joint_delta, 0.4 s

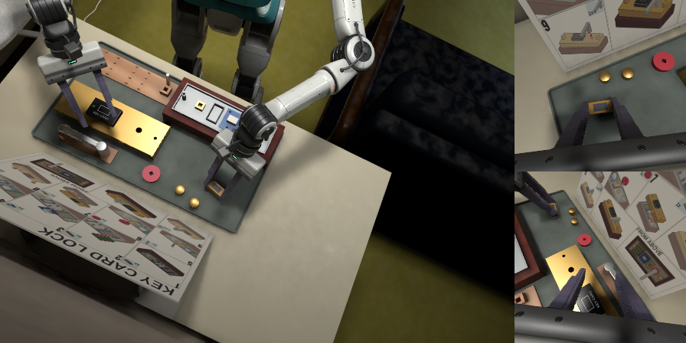R joints 68 52 -61 98 -104 68 3, 590 -201 126, 44 35 -83, 62 -78 0, 60. L joints 71 26 -74 71 -116 65 16, 665 119 34, 41 -21 -89, -46 -89 0, 46. Torso joints 391. Base. Camera 944 121 1044, -33 9 -94, -21 96 16

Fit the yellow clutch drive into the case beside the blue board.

L519556525596598545347494 B500500500
